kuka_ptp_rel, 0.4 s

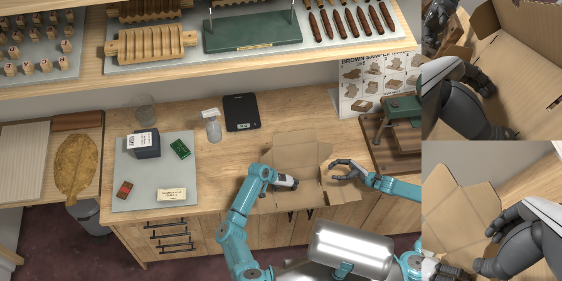R joints 80 52 -116 85 50 31 116, 534 -161 107, -2 99 -15, 99 0 -12, 36, tips 15 22 124, 21 73 125, 4 73 125. L joints 52 14 -44 70 70 -74 -60, 523 40 16, 9 -4 -99, 1 100 -4, 61, tips 13 -8 124, 21 -83 124, 4 -83 125. Torso joints 378. Base. Camera -240 290 1676, 54 2 -84, -8 -99 -8

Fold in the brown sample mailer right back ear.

R: PTP_REL {A1 -2.53, A2 -2.71, A3 4.80, A4 3.49, A5 3.46, A6 -5.19, A7 -4.18}
R: GRIP(37.9)
L: PTP_REL {A1 0.00, A2 -0.01, A3 -0.02, A4 0.04, A5 -0.03, A6 0.00, A7 0.05}
L: GRIP(58.9)
